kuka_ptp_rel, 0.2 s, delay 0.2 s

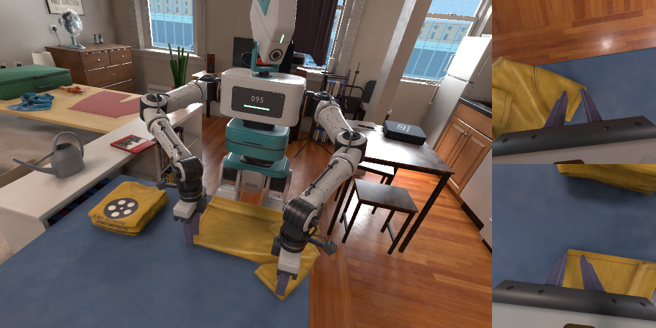R joints 88 17 -105 71 93 -75 -37, 539 -90 821, 0 0 -100, -100 -1 0, 32. L joints 86 20 -102 48 96 -77 -62, 615 215 821, 0 0 -100, 100 1 0, 32. Torso joints 348. Base. Camera 1049 172 1442, -84 -18 -51, -26 96 9

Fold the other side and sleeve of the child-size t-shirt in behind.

R: PTP_REL {A1 -0.18, A2 -0.06, A3 -0.01, A4 -0.15, A5 -0.08, A6 0.10, A7 -0.05}
R: GRIP(25.3)
L: PTP_REL {A1 -0.30, A2 -0.14, A3 0.04, A4 -0.39, A5 -0.10, A6 0.26, A7 -0.19}
L: GRIP(25.1)
